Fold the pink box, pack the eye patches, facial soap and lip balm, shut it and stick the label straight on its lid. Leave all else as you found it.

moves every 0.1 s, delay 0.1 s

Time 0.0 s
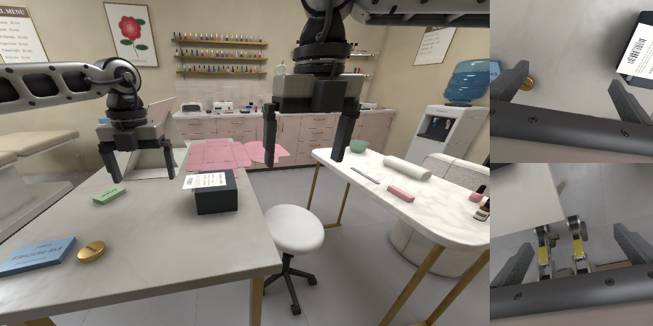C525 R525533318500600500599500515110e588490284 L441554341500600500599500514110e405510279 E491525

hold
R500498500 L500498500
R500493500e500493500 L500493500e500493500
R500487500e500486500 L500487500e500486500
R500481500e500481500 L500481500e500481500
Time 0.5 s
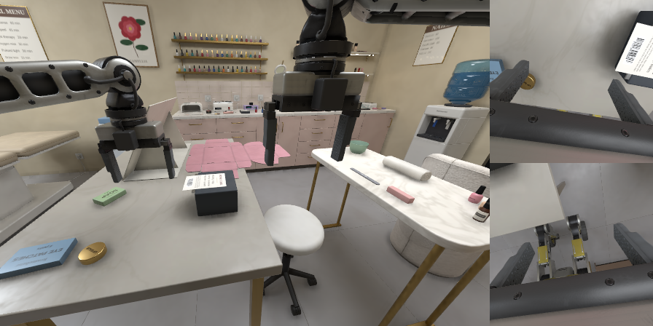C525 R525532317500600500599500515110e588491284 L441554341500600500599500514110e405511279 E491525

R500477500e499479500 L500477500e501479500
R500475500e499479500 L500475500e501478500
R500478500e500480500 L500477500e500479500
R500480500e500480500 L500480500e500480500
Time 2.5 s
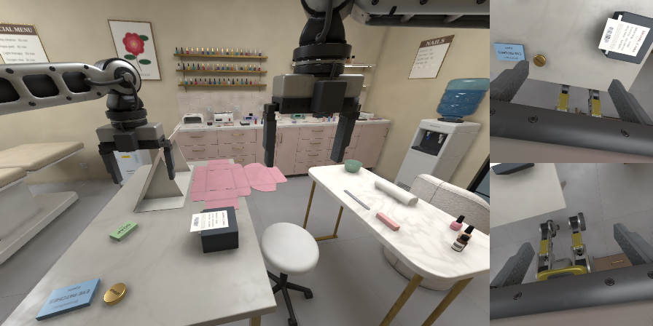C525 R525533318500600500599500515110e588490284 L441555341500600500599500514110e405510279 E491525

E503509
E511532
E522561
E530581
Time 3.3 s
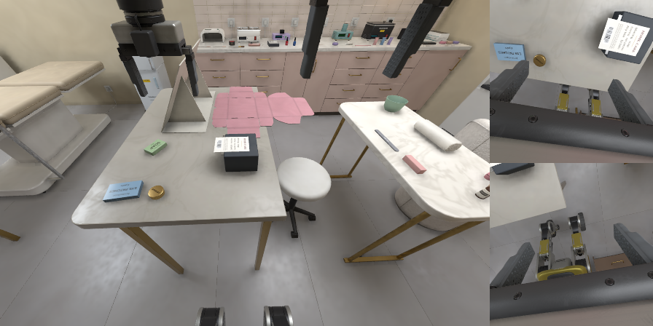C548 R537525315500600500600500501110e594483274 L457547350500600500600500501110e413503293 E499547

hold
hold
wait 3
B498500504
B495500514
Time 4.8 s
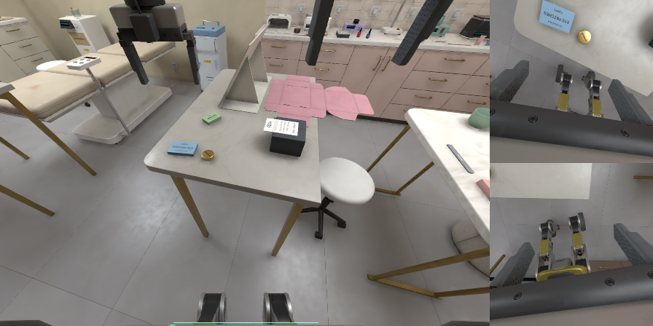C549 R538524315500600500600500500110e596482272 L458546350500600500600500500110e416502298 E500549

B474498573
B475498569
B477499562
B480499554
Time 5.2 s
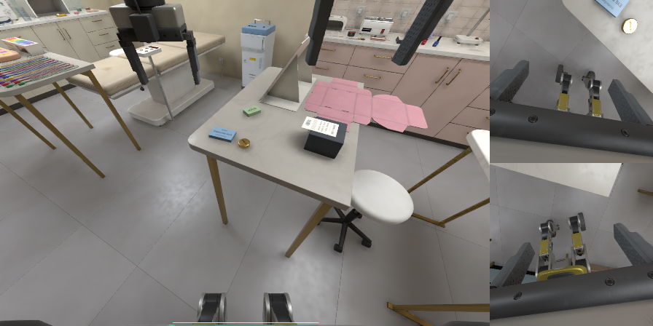C549 R538524315500600500600500500110e596482272 L458546350500600500600500500110e415502298 E500549

B484499544
L501500501 B489500533
L502500501 B493500520
R501500501 B497500509
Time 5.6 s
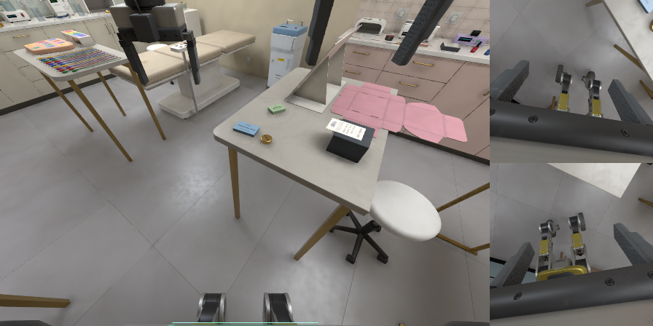C549 R538524315500600500600500500110e595482273 L458546350500600500600500500110e414502295 E500549

R502500500 B502500505
B506500511
L500501501 B509500520
B513500530
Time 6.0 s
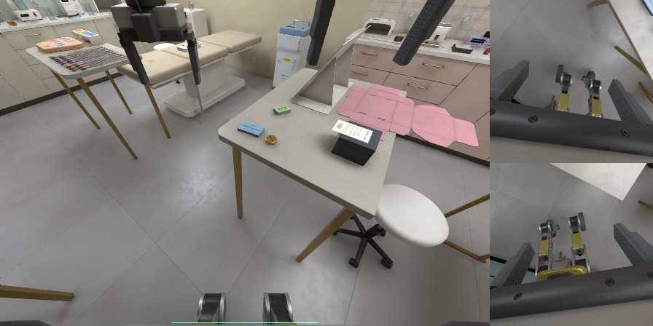C549 R538524315500600500600500500110e595482272 L458546350500600500600500500110e414502295 E500549

R499500500 L499500500 B516501538
B520501545
B523501552
L499500500 B525501559
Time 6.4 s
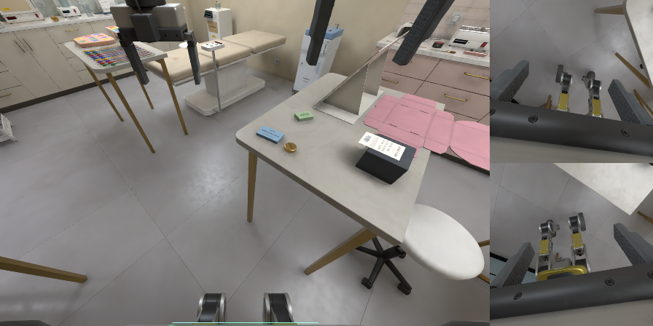C549 R538524315500600500600500500110e596482270 L458546350500600500600500500110e415502295 E500549

B528502564
R499500500 B530502569
B532502573
B533502577
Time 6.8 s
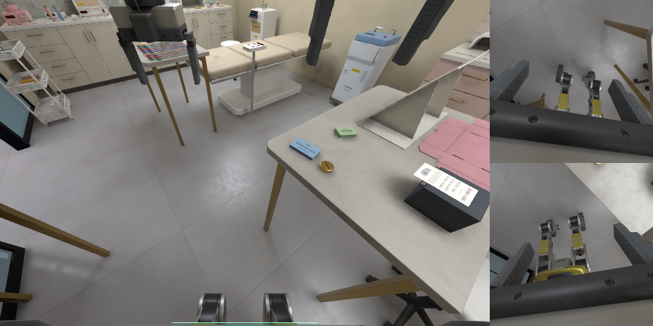C549 R538524315500600500600500500110e596482269 L458546350500600500600500500110e415502295 E500549

R499500500 B534503579
L499500500 B535503580
B535503580
B535502580
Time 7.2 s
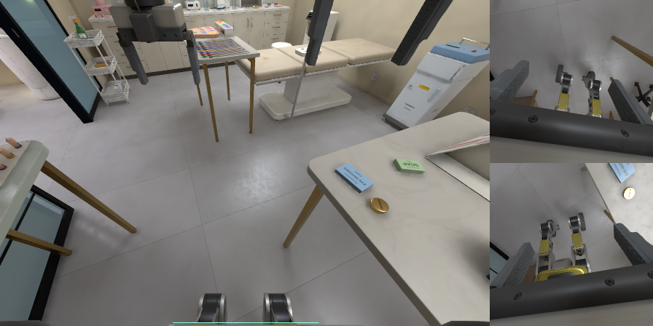C549 R537524315500600500600500500110e596482268 L457546350500600500600500500110e415502295 E500549

B534502579
B533502576
B532503573
B530502569
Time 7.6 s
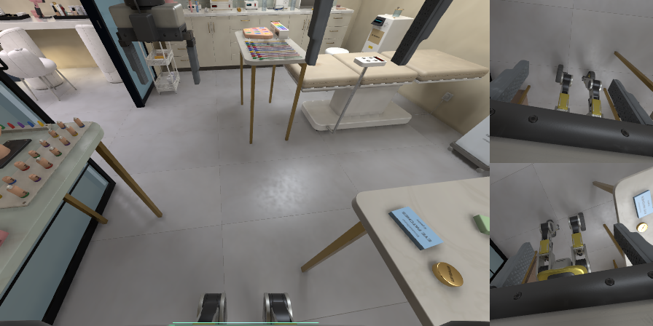C549 R537524315500600500600500500110e596482269 L457546350500600500600500500110e415502295 E500549

B528502564
B525501558
B522501551
B519501544
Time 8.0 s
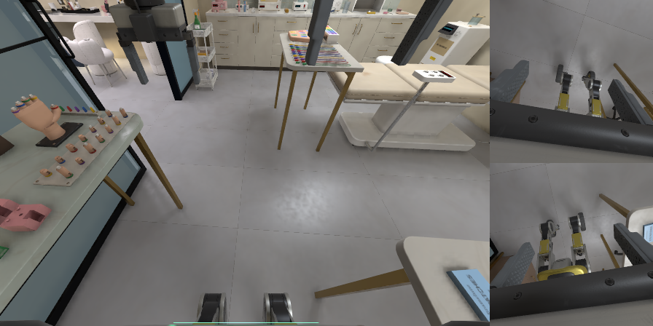C549 R537524315500600500600500500110e595482270 L458546350500600500600500500110e415502295 E500549

R501499499 L501500500 B516501537
L501500500 B513500529
B509500521
B505500512
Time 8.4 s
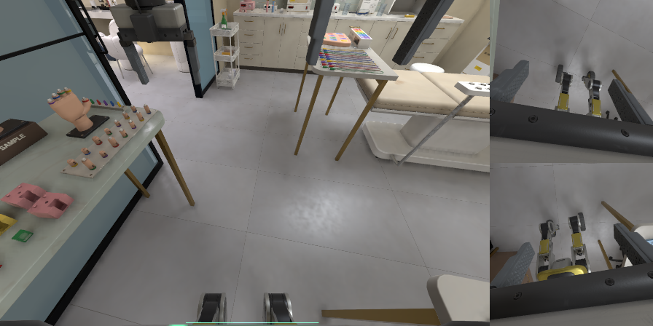C549 R538524315500600500600500500110e595482272 L458546350500600500600500500110e414502294 E500549

R501500499 L501500499 B502500503
B504500496
B509500491
B515500485
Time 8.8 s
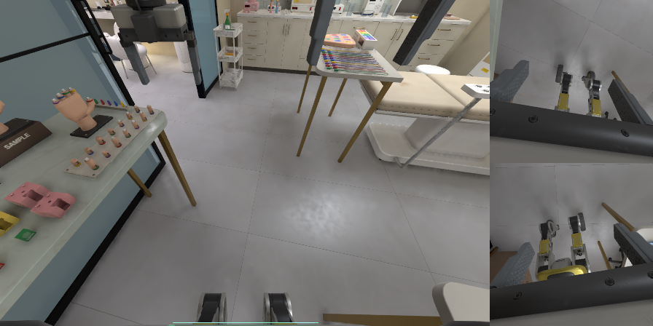C549 R538524315500600500600500500110e595482273 L458546350500600500600500500110e413502294 E500549

B521499479
L501500501 B527499473
B532499468
B536499463
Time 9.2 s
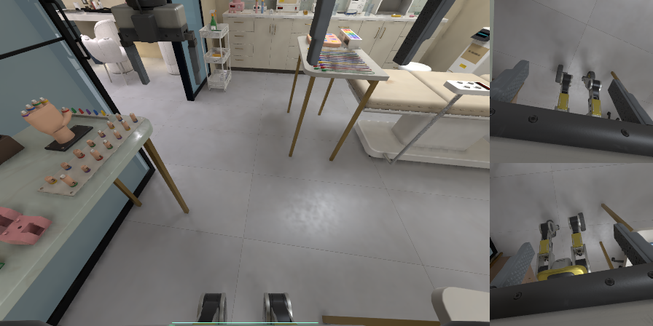C549 R538524315500600500600500500110e594482273 L458546350500600500600500500110e413502292 E500549

B541499458
R501500500 B546498453
B550497449
L501500501 B554497445
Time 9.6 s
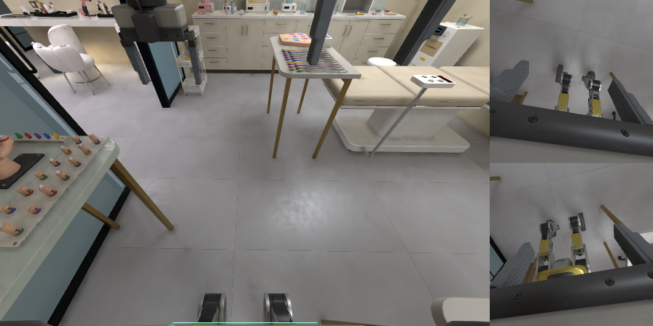C549 R538524315500600500600500500110e594482272 L458546350500600500600500500110e412502290 E500549

B558497441
B561497437
B564496435
R501501500 B566496432
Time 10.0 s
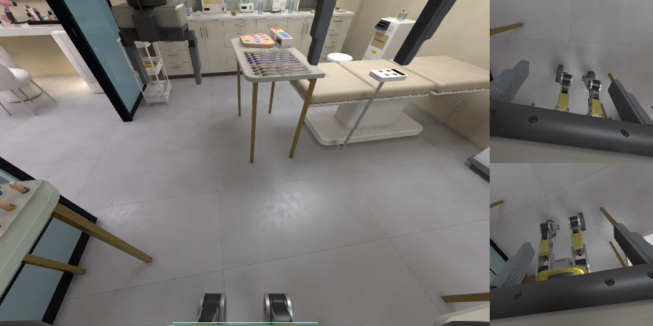C549 R538524315500600500600500500110e594482272 L458546350500600500600500500110e412502289 E500549

L501500501 B568496430
R501500500 B570495428
B572495427
B572495426
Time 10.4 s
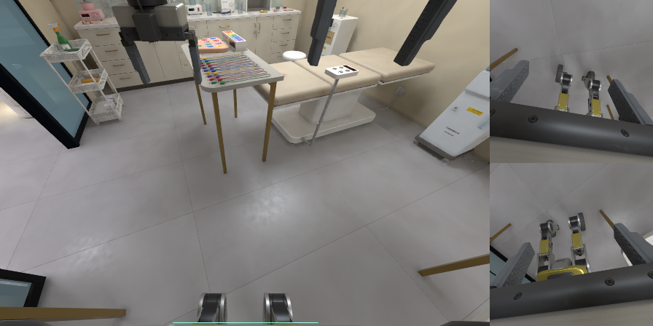C549 R538524315500600500600500500110e594482272 L458546351500600500600500500110e412502288 E500549

B572495426
B572495426
B572495427
B571495428
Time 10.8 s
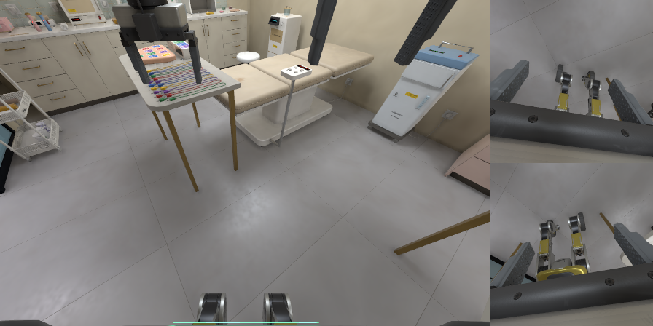C549 R538524315500600500600500500110e594482272 L458546351500600500600500500110e412502288 E500549

B569496429
L501500499 B567496431
B565496433
B562496436
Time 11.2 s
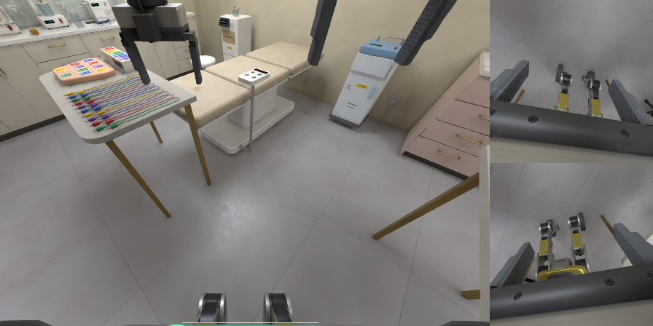C549 R538524315500600500600500500110e594482272 L459546351500600500600500500110e412502289 E500549

B559497440
B556497443
B552497447
B548498451
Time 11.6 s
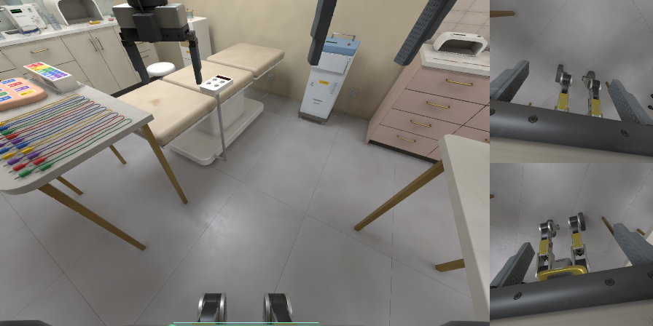C549 R538524315500600500600500500110e594482272 L459546351500600500600500500110e413502290 E500549

L500499499 B543498456
B538499461
B533499466
L499500499 B528499471
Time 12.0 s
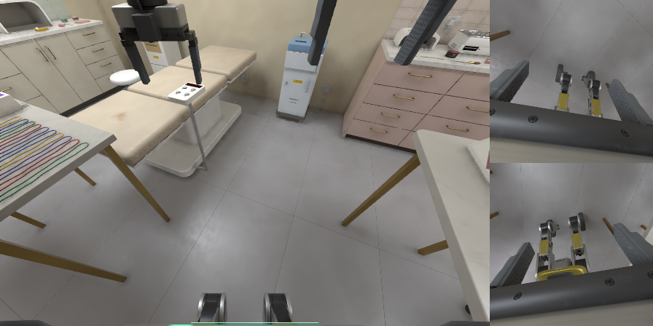C549 R538524315500600500600500500110e594482272 L458546350500600500600500500110e413502291 E500549

R499500500 B523499476
B518500482
L499499499 B512500488
B506500494
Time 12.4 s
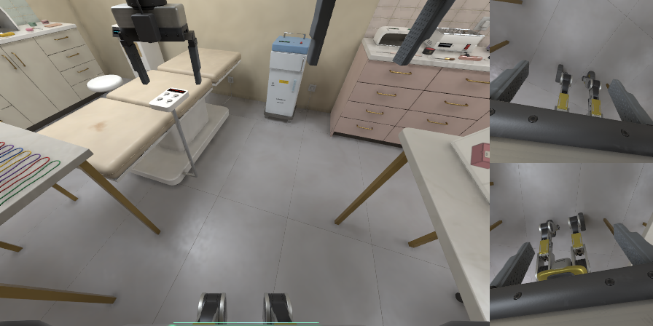C549 R538524315500600500600500500110e595482273 L458546350500600500600500500110e413502293 E500549

hold
B503500499
B507500497
B511500495
